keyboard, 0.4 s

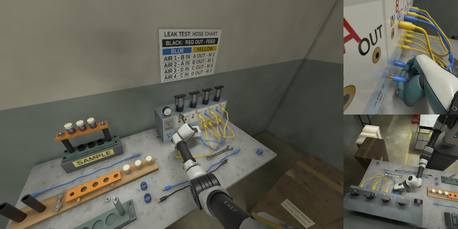R 139 619 671, -17 85 50, 92 -5 40, 2, tips 16 34 107, 18 58 109, 6 45 62, -10 43 56, -22 41 51. Base. Head -22 33. Camera 1500, 0 56 83, 100 0 0

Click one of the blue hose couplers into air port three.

> a6 r2 w7 i1 x2
